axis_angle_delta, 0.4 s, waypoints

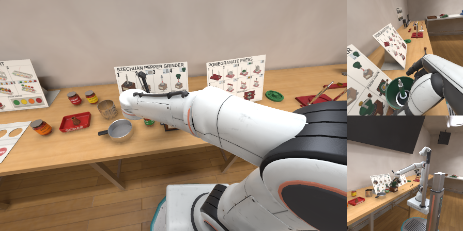R 515 146 960, 65 2 -76, 3 -100 0, 87, tips 21 -7 177, 21 140 178, 9 62 105, -14 56 93, -30 56 84. Base. Head -1 48. Camera 20 156 1426, 67 -1 -74, -2 -100 0

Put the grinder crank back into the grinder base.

position: -3.9 -0.1 5.9; rotation: 0.69 -0.60 -0.40 0.1; gripper: 8.7; thumb: 0.0 0.0 0.0; index: 0.0 0.0 0.0; middle: 0.0 0.0 0.0; ring: 0.0 0.0 0.1; little: 0.0 0.0 0.0
base: 0.0 0.0 0.0
